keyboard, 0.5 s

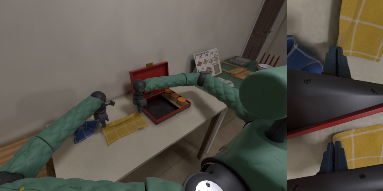R -24 684 770, 0 100 0, 52 0 -85, 2. L -248 684 631, 0 100 0, 52 -1 -85, 2. Base. Camera 1531, 0 58 81, 100 -1 0

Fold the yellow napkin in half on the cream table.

R> a17 f25 w28 z24 L> a17 f24 w28 z24
